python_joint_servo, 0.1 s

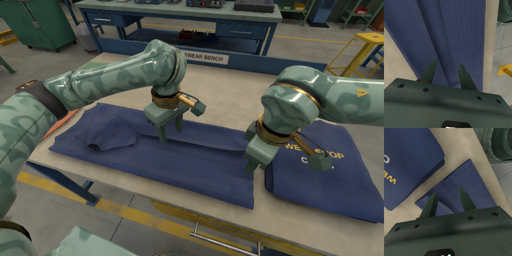R joints 112 25 -98 117 -118 100 -7, 423 -65 916, 5 -2 -100, -92 39 -5, 50. L joints 83 42 -66 119 136 -138 12, 440 178 913, -3 2 -100, -92 40 4, 51. Torso joints 238. Base. Head 19 49. Camera 184 25 1269, 62 21 -75, 32 -95 0
right.servo_j([1.954, 0.435, -1.717, 2.046, -2.062, 1.751, -0.113])
right.gripper.move(0.050)
left.servo_j([1.455, 0.735, -1.156, 2.075, 2.375, -2.400, 0.205])
left.gripper.move(0.051)
torso.move(0.238)
base.move(0.000, 0.000, 0.000)
head.move(0.328, 0.849)

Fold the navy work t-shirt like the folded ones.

right.servo_j([1.936, 0.435, -1.698, 2.062, -2.068, 1.773, 0.016])
right.gripper.move(0.051)
left.servo_j([1.459, 0.625, -1.151, 1.971, 2.352, -2.435, 0.098])
